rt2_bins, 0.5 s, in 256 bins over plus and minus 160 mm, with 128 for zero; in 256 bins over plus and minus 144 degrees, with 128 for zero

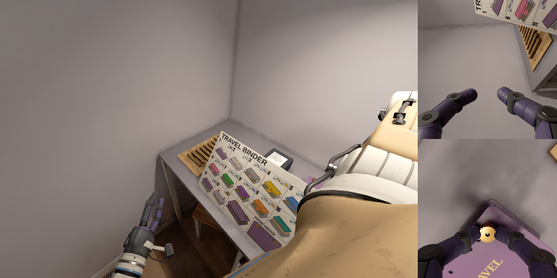R -27 -739 64, 0 1 -100, -65 76 0, 14, tips 0 -15 146, 0 15 146. L 369 -109 229, 66 -75 0, 0 0 -100, 24, tips 0 20 146, 0 -20 146. Base. Head -40 39. Camera 78 -60 671, 59 -50 -63, -65 -76 0

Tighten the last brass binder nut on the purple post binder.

0 128 128 128 128 128 74 255 128 128 128 128 128 128 128 128 128 128 128 128 207 128 128 128 128 128 128 128 128 128 128 128
